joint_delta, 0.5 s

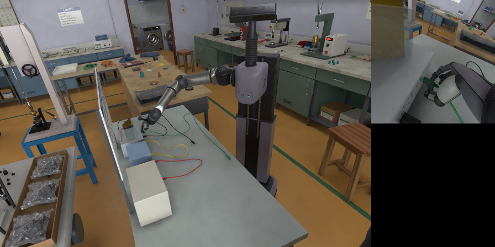R joints 66 76 91 76 45 76 -25, 445 -584 856, 41 -27 -87, -63 -77 -6, 2, tips 14 28 90, 16 48 93, 6 38 53, -8 36 47. Torso joints 791. Base. Camera 1311 405 1606, -71 -51 -49, -54 84 -10

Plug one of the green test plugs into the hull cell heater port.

R506599492669463494494514t500492500i498511498m500500505r500498505 B500500500
